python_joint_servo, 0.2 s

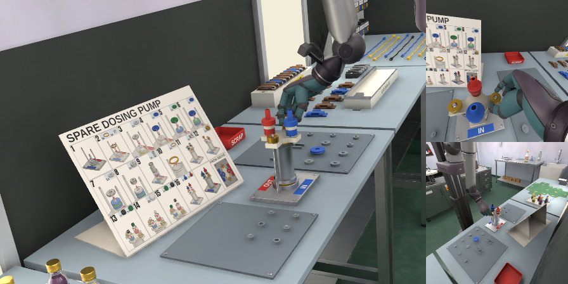R joints 12 74 -5 115 -17 -55 45, 488 -46 965, 24 41 -88, 86 -51 0, 17, tips 15 23 124, 15 67 125, 6 43 74, -10 40 65, -21 39 59. Torso joints 975. Base. Camera -12 1119 1369, 50 -80 -32, -86 -49 -13
arm.servo_j([0.209, 1.295, -0.082, 2.000, -0.298, -0.963, 0.784])
arm.gripper.move(0.017)
arm.move_thumb(0.015, 0.023, 0.124)
arm.move_index(0.015, 0.067, 0.125)
arm.move_middle(0.006, 0.043, 0.074)
arm.move_ring(-0.010, 0.040, 0.065)
arm.move_little(-0.021, 0.039, 0.059)
torso.move(0.975)
base.move(0.000, 0.000, 0.000)

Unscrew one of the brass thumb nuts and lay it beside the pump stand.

arm.servo_j([0.110, 1.300, 0.025, 2.044, 0.252, -0.992, 0.768])
arm.gripper.move(0.012)
arm.move_thumb(0.015, 0.028, 0.124)
arm.move_index(0.015, 0.064, 0.125)
arm.move_middle(0.006, 0.044, 0.075)
arm.move_ring(-0.010, 0.040, 0.066)
arm.move_little(-0.022, 0.039, 0.059)
